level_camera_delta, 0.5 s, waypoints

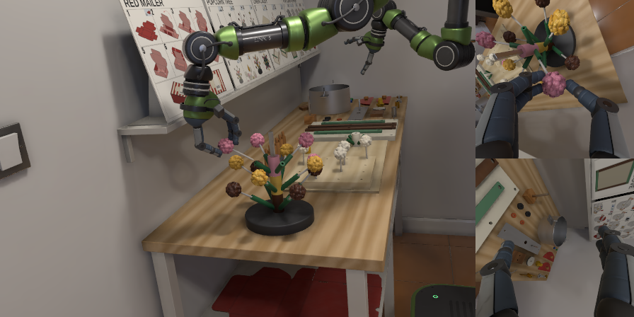R 486 199 1960, -44 52 73, -27 -86 44, 126, tips 0 -75 146, 12 74 147, -12 74 147. L -65 274 1035, 35 89 28, -78 45 -45, 30, tips 0 24 145, 12 -23 146, -12 -24 146. Base. Camera 507, -4 29 96, 99 12 0

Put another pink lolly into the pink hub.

R500500500500499500500i500500500m500500500 L505505499499500501485t500490497i500510497m500508498 B500500500
